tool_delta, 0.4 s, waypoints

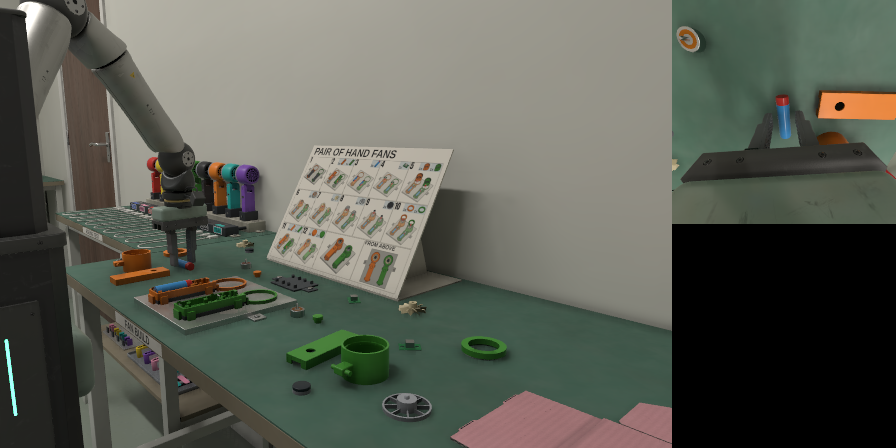R -345 282 1149, 0 100 0, -68 0 -73, 32. Base. Camera 304, 0 18 98, 100 1 0

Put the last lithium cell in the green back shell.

R500500502 B500500500
